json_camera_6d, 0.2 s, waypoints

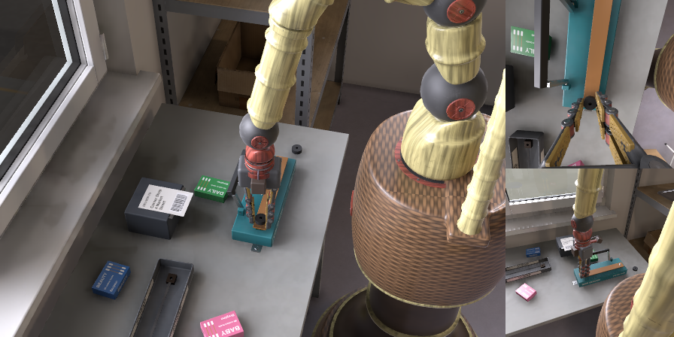R 18 111 1653, 2 69 72, 100 5 -7, 25. Camera 2098, -1 -69 -72
{"arm": {"position": [0.018, 0.111, 1.653], "rotation": [0.083, -0.721, 0.688, 0.996, 0.048, -0.069], "gripper": 0.025}}

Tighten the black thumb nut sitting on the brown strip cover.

{"arm": {"position": [0.018, 0.111, 1.654], "rotation": [0.605, -0.582, 0.544, 0.796, 0.428, -0.428], "gripper": 0.021}}
